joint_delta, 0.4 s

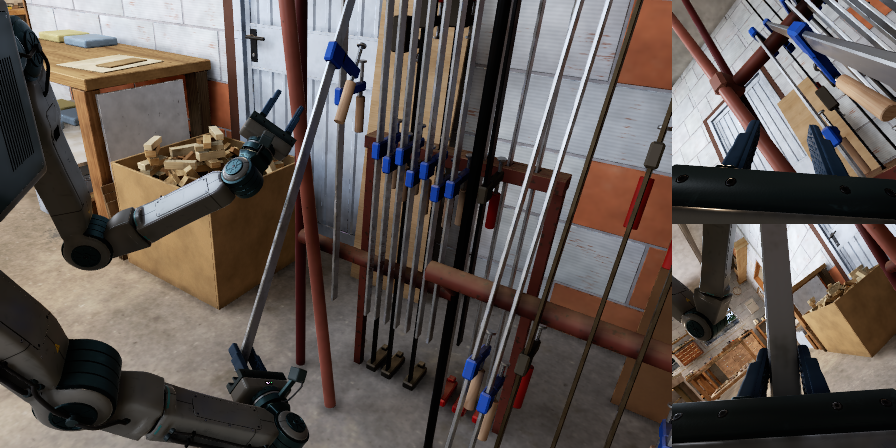R joints 21 -11 34 80 -102 89, 442 89 699, -33 93 16, 76 36 -54, 29. L joints 6 8 112 74 46 -140, 569 413 1123, 52 62 59, 81 -13 -58, 50. Torso joints 760. Camera 471 -714 1406, 17 87 -46, 98 -17 3

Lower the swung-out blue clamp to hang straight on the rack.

R511497477495508491471 L521380636781481386497
